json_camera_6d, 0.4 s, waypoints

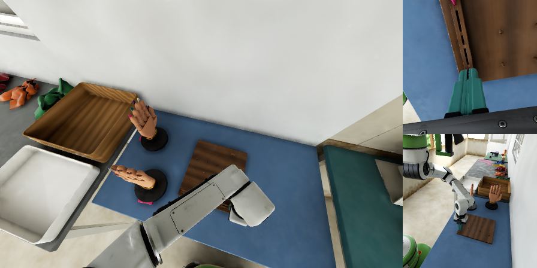R 122 282 513, 0 52 86, 31 -81 49, 1. Base. Head 10 59. Camera 1438, 0 -52 -86
{"arm": {"position": [0.122, 0.282, 0.513], "rotation": [-0.952, -0.263, 0.160, 0.308, -0.815, 0.491], "gripper": 0.001}, "base": [0.000, 0.000, 0.000], "head": [0.173, 1.029]}

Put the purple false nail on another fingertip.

{"arm": {"position": [0.065, 0.212, 0.480], "rotation": [-0.958, -0.244, 0.148, 0.285, -0.821, 0.495], "gripper": 0.000}, "base": [0.000, 0.000, 0.000], "head": [0.171, 1.028]}
